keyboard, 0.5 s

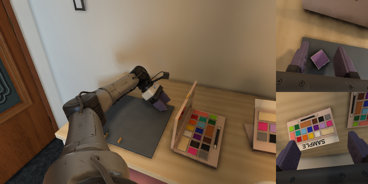R 420 202 364, 0 100 0, -91 0 41, 94. L 106 466 622, 68 67 -29, -39 0 -92, 51. Base. Camera 1290, -1 54 84, 100 3 0

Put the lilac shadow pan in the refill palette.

L> r2 w3 i4 q28 j32 x4
